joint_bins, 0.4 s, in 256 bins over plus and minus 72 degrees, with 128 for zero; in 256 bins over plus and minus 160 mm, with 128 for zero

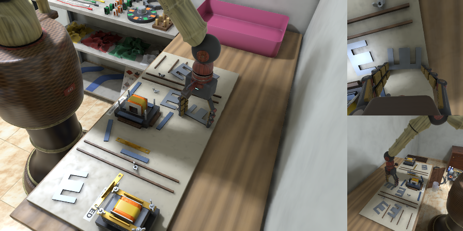R joints -6 44 24 71 0 40 -72, 712 73 31, 0 0 -100, 98 -20 0, 95. Torso joints 260. Base. Camera 875 -547 692, -26 64 -72, 91 41 4

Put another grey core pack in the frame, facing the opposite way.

128 119 126 132 128 135 128 162 128 128 128 128
